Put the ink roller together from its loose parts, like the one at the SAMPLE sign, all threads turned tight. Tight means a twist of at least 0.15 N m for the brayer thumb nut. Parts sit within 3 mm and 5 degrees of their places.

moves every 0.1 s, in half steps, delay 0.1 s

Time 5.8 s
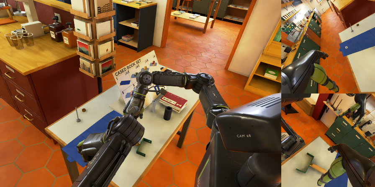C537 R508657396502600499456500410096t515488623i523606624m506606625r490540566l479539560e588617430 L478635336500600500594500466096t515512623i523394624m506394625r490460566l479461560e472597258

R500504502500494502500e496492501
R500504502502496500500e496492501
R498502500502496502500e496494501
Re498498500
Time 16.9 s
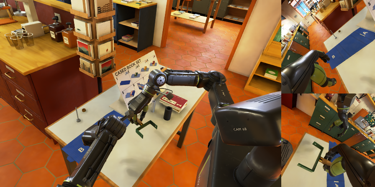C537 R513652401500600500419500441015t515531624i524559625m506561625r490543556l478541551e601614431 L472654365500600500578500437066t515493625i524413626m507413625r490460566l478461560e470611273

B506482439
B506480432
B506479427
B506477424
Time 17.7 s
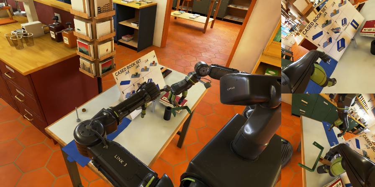C537 R567653436500600500402500480015t515531624i523559625m506561625r490543556l478541551e658614428 L515654421500600500544500410066t515493625i524413626m507413625r490460566l478461560e473611336

B506480432
B505482438
B504484445
B504487454
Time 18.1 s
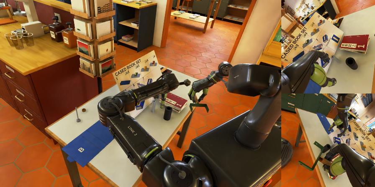C537 R596653444500600500400500500015t516531624i523560625m506561624r490543556l478541551e684614417 L542654440500600500525500403066t515493625i524413626m507413625r490460566l478461560e485611366

B503490465
B503493476
B502496488
Rt503529489
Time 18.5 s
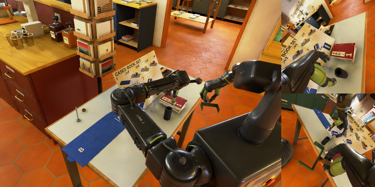C537 R610653446500600500401500510015t516531624i523560625m506561624r490543556l478541551e697614409 L556654446500600500516500401066t515493625i524413626m507413625r490460566l478461560e493611381

hold
hold
hold
hold
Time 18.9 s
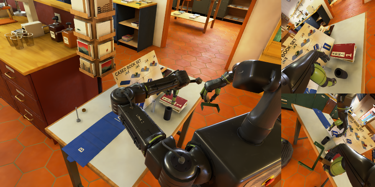C537 R610652446500600500401500510015t516531624i523560625m506561624r490543556l478541551e698614409 L556654446500600500516500401066t515493625i524413626m507413625r490460566l478461560e494611382

hold
hold
hold
L502512498
L506528497
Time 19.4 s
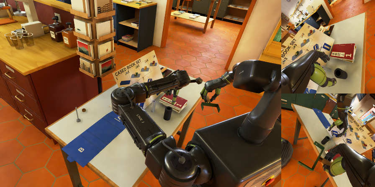C537 R610653446500600500401500510015t516530624i523560625m506561624r490543556l478541551e698614409 L556654447500600500516500401066t515493625i524413626m507413625r490460566l478461560e494611382

Rt502529488 L510534498
L508530499500502500500
L504518497
hold
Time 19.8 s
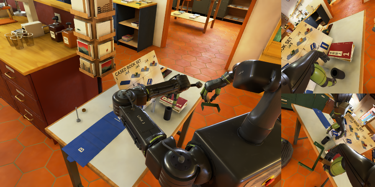C537 R610653446500600500401500510015t515531624i523559625m506561624r490543556l478541551e698614409 L558661447500600499515499401066t515493625i524413626m507413625r490460566l478461560e495615383

L499498496502500500500
hold
hold
L495510497t500496500i500504500m500505500
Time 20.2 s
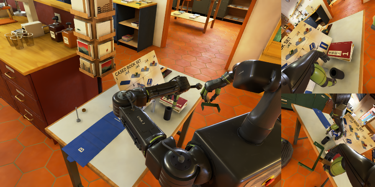C537 R610653446500600500401500510015t515531624i523559625m506561624r490543556l478541551e698614409 L558662447500600500515500401066t515493625i524413626m507413625r490460566l478461560e495616383

L491526495
L487544494t500496500i500504500
L489554494t500494500i500503500m500503500r500500499
L493554495500500500500t500499500i500501500m500501500r500499500e500522498
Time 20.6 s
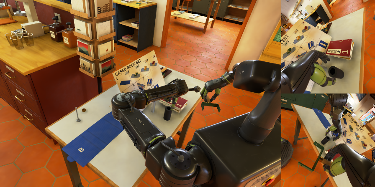C537 R610653446500600500401500510015t515531624i523559625m506561624r490543556l478541551e698614409 L556668446500600500515500401058t515490625i524417626m507417625r490460566l478461560e494619382

L495548497t500493500i500504500m500504500r500500499l501500499e504522499
L500530498t500502500i500500499m500499500r500500501l501500500e504520499
L500516498i500499500e504510501
hold
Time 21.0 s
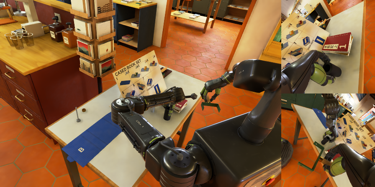C537 R610652446500600500401500510015t515531624i523559625m506561624r490543556l478541551e698613409 L556677446500600500515500401050t515485625i524419626m507420625r490460565l479461559e494624381

hold
hold
hold
Lt500495500i500505500m500505500
hold
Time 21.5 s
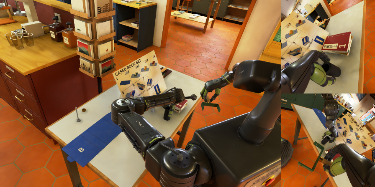C537 R610653446500600500401500510015t515531624i523559625m506561624r490543556l478541551e698614409 L556679446500600500515500401056t515489625i524417626m507418625r490460566l479461560e494624381

Lt500495500i500505500m500505500
Lt500496500i500505500m500505500
Lt500496500i500505500m500505500
Lt500496500i500506500m500505500
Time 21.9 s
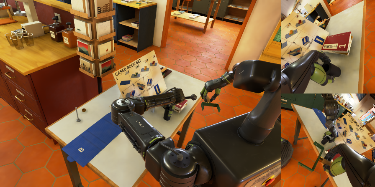C537 R610653446500600500401500510015t515531624i523559625m506561624r490543556l478541551e698614409 L556679446500600500515500401046t515484625i524423626m507423625r490460566l479461560e494624381

Lt500495500i500506500m500505500
Rt501529488i498484494 Lt500495500i500506500m500505500
Lt500500499i500500499m500505500
Lt500493499i500504499m500502500r500500499
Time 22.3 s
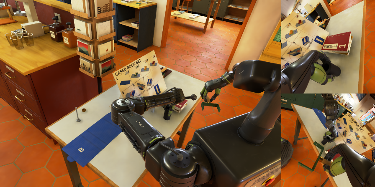C537 R610653446500600500401500510015t514531624i523559625m506561624r490543556l478541551e698614409 L556679446500600500515500401036t515481625i524429626m507430625r490460566l479461560e494624381

Lt501480496i499510498m499506498r500500497l500500498
Lt502469491i498515496m499511495
Lt503467489i498517495m499514494r500500497l500500497
Lt504467489i498518495m500515494r500500497
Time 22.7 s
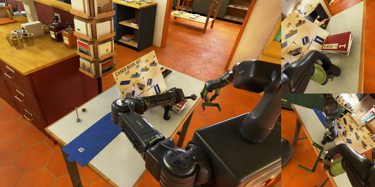C537 R610653446500600500401500510015t513531624i523559625m506561625r490543556l478541551e698614409 L556679446500600500515500401033t515479625i524430626m506431625r490460564l479461558e494624381

Lr500500497l501499498
L500490498r500500497l501499498
Rt504529488i498485494 L500476498r500500497l500499498
L500448498
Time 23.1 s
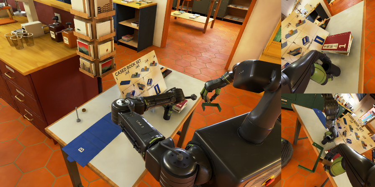C537 R610653446500600500401500510015t513531624i523559625m506561625r490543556l478541551e698614409 L556678446500600500515500401033t515478624i525430625m507431625r490460561l479460555e494624381

L498424498r500499497l500500498
L494408499502502500500
Re498500500 L490402500504506497500i497518495l500499498e487450492
L476408500509518490500e461464474
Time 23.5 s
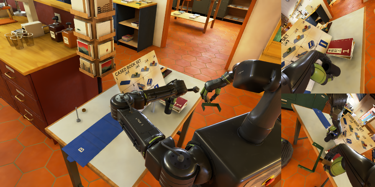C537 R610653446500600500401500510015t513531624i523559625m506561625r490543556l478541551e698614409 L555664446500600501514501401033t515478624i525430625m507431625r490459557l479460553e493617381

Re500496500 L458416503516532483500r499499499l500499499e435484452
L435444509519540479500e420510434
L419468511518542477500
L409486515518542475500r500498499
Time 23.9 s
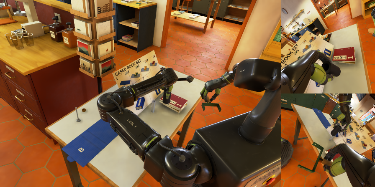C537 R610653446500600500401500510015t513531624i523559625m506561625r490543556l478541551e698613409 L548648448511599509494510401033t515478624i525430626m507431625r490458556l478458551e481613372

L408500517516538475500
Rt505529488 L415522516513528480500
L431538511508518487500
L455540507
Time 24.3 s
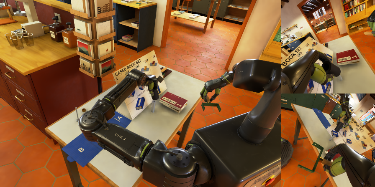C537 R610653446500600500401500510015t514531624i523559625m506561625r490543556l478541551e698613409 L529648452532594515471524407033t515478624i525430626m507431625r490457556l478458551e470623358

L472532503
L488518500
L495504497
hold
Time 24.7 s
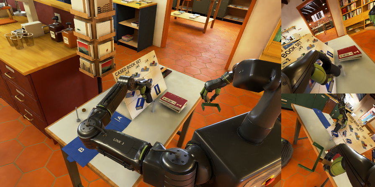C537 R610653446500600500401500510015t514531624i523559625m506561625r490543556l478541551e698613409 L522655453534593515469526409033t515478624i525430626m507431625r490457556l478458551e469628355

hold
L509504503502500500500
L519512507502502498500
L524514508502502498500
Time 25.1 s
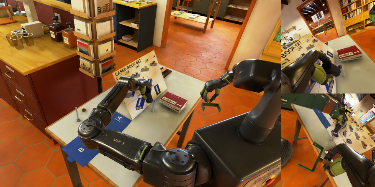C537 R610653446500600500401500510015t514531624i523559625m506561625r490543556l478541551e698613409 L523656454534593515469527409033t515478624i525430626m507431625r490457556l478458551e470628356

L524512508502500498500
L519508507t505468489
L517504503
L514498502
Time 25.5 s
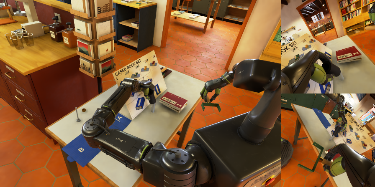C537 R610653446500600500401500510015t514531624i523559625m506561625r490543556l478541551e698613409 L528659456536592516469527409033t516478624i525430626m507431625r490457556l478458551e472630359

L512496502
L509496503
L506496501499500504500
L510496500496500511500
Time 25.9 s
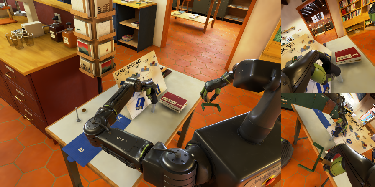C537 R610653446500600500401500510015t514531624i523559625m506561625r490543556l478541551e698613409 L531659457535592515469527409033t517478624i525430626m507431625r490457556l478458551e473630360

L513494504493500519500e512466526
L515496504490500524500
L515494504490500526500
L512496502492500524500
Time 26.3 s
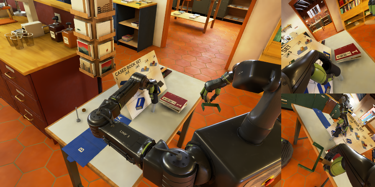C537 R610653446500600500401500510015t514531624i523559625m506561625r490543556l478541551e698614409 L533658458522597509465517408033t517478624i525430626m507431625r490457556l478458551e476625365

L509500503491500520500
L508502501493500517500
L508504501493500517500t502468490i497519495
L506506499494500513500
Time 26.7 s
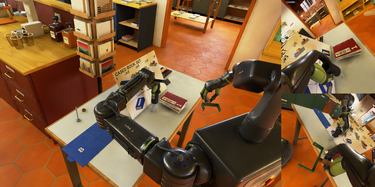C537 R610653446500600500401500510015t514531624i523559625m506561625r490543556l478541551e698614409 L535659459507600503464505407033t517478624i525430626m507431625r490457556l478458551e481619371

L504504497497500509500
L500502498
hold
hold
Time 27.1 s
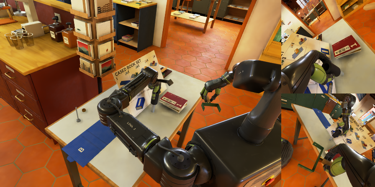C537 R610653446500600500401500510015t514531624i523559625m506561625r490543556l478541551e698614409 L535660459501600501463501407033t516478625i524430626m507431625r490457556l478458551e483618374

hold
R495504497492508501500 L499508496
R491514495482516501500 L499522496500500498500
R485524492470524501500 L498538498
R483530493462530500500 L498548498500500498500
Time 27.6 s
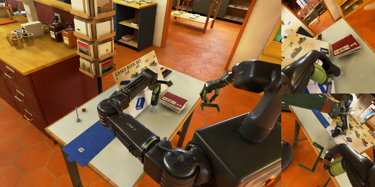C537 R610654446499600496401500514015t514531624i523559625m506561625r490543556l478541551e697614410 L535662459501600501463501407033t516478625i524430626m507431625r490457556l478458551e483619374

R481534493457532499500 L499554496
R480534491457532499500 L499550494500502498500e502524498
R480532489459534499500t506529488 L502536486500512498500e497516494
R480532489459534497500 L502520477500522500500
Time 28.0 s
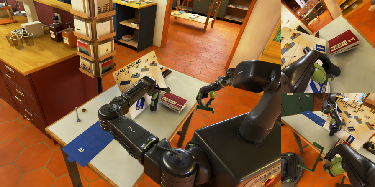C537 R605662443494593464407509537015t514531624i523559625m506561625r490543556l478541551e694617413 L535674459503600500463501407033t516478625i524430626m507431625r490457556l478458551e483625373

R478526487459534495500 L507508468500528500500
R475522486458532493500 L508500462500532500500
R473514482458532493500 L508496460500536500500
R468506481458532491500 L508496462500536498500
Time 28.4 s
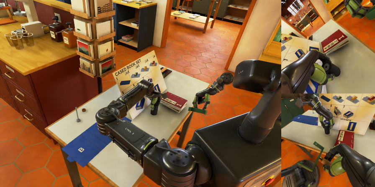C537 R600668440485578439420526553015t515531624i523559625m506561624r490543556l478541551e691619417 L537678453503600500445501416033t516478625i524430626m507431625r490457556l478458551e481627370

R466502479458532489500e479498520 L507496466497532496500
R466502479458532489500 L502496473495528495500
R466502479459532486500 L496498488486518488500
R468502477459532484500 L490498504479508481500
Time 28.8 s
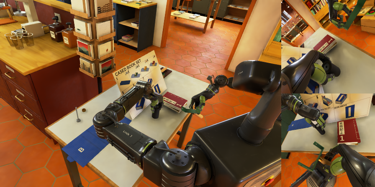C537 R593668436473556422436550558015t515531624i523559625m506561624r490543556l478541551e687620420 L538677447505600497427501432033t516478625i524430626m507431625r490457556l478458551e479630368

R468502477459532484500t503529488 L486498512474504478500
R468502477459530484500 L484498515474502478500
R466502475457530483500 L488498512479500481500
R468502475459530482500 L493498505484498488500
